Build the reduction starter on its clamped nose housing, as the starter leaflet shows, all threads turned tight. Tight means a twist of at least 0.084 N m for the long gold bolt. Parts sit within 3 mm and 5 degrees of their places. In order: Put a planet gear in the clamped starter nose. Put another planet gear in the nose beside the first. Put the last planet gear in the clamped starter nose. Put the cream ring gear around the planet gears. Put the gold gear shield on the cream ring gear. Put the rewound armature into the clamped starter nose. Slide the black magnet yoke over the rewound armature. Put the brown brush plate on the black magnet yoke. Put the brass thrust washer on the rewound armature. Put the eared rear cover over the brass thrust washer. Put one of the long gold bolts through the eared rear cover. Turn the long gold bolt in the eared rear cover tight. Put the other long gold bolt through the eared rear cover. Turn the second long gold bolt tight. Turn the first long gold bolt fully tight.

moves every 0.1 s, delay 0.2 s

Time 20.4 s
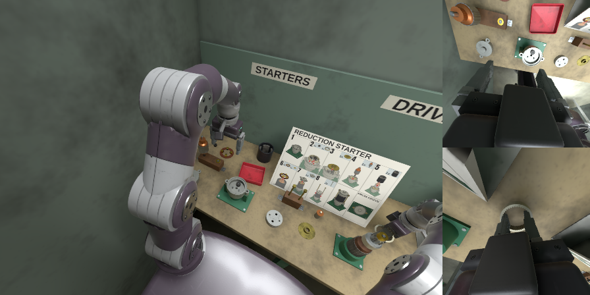C549 R664697305500600500594500535033e619594276 L506630367499600500587501451094e482539310

R499498499500500499540
R498499499500500499540
R498499500500500500540
R499499500500500500540
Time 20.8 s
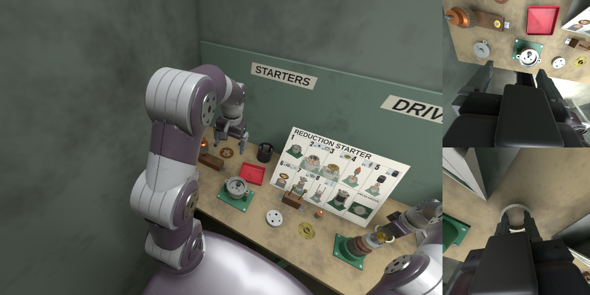C549 R664697305500600500594500535033e619594276 L508630367500600500587500451094e484540311

R500499500500500500540
R499499499500500500540
R499499499500500500540 L498500500
R499499499500500500540
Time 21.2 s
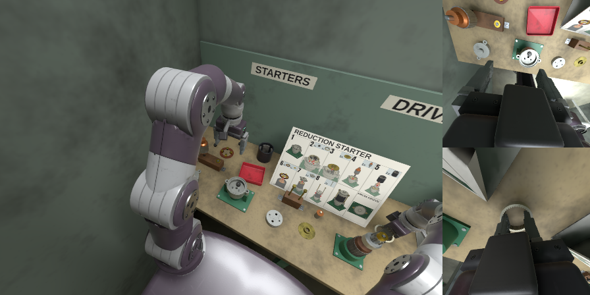C549 R664697305500600500594500535033e619594276 L508630367500600500587500451094e484540311

R499499500500500500540 L498499500
R499498500500500500540
R499498500500500500540
R499499499500500500540
R499499499501500500540
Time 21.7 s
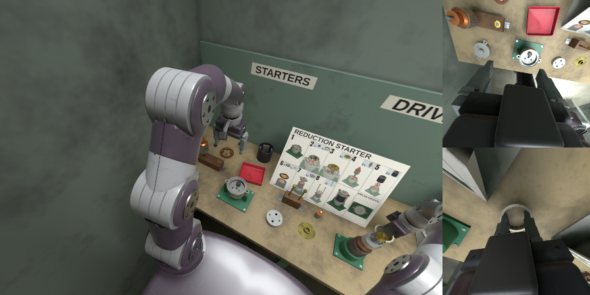C549 R664697305500600500594500535033e619594277 L507630367500600500587500451094e484540311

R499499499501500500540
R499498499500500499540
R499499500500500499540
R499499500500500500540
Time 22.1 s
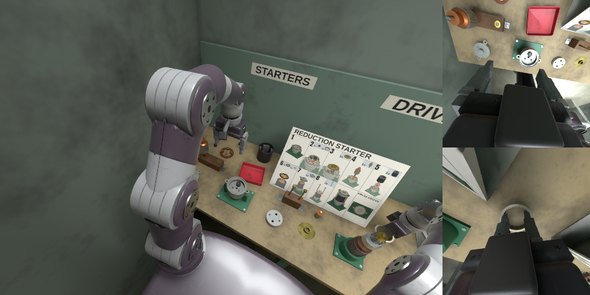C549 R664697305500600501594500535033e619594276 L507630367500600500587500451094e484540311

R499499500500500500540
R499499499500500500540
R499499499500500500540
R499499499500500500540
R499499500500500500540
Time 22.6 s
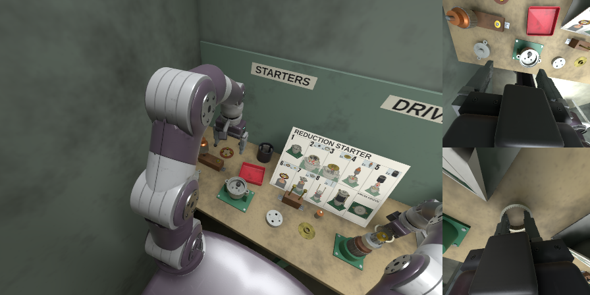C549 R664697305500600500594500535033e619594276 L507630367500600500587500451094e484540311

R499499500500500500540
R499499499500500500540
R499498499500500500540
R499498499500500500540
R499499500500500500540
R499499500500500500540
R499499500500500499540
R499498499500500499540
